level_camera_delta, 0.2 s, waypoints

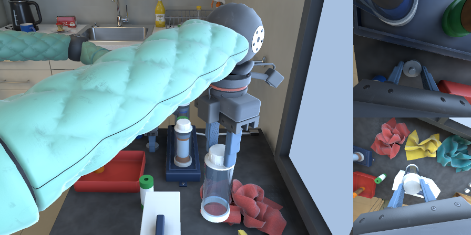R 80 312 440, -1 100 0, 52 0 -86, 41. L -87 623 921, 0 100 0, 0 0 -100, 46. Camera 1416, 0 48 88, 100 0 0

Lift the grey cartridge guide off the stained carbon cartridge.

R500499500500500500490 L500501499500500500510
